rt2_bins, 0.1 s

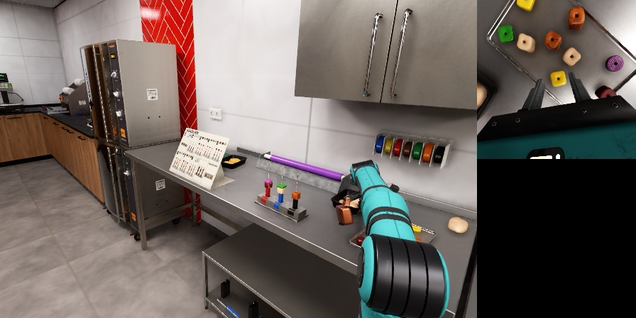R 539 270 62, 33 -18 -93, -49 -87 0, 48. Base. Camera -395 -180 602, 52 80 -31, 84 -55 1

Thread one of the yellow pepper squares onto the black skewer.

0 128 128 126 128 128 128 144 128 128 128
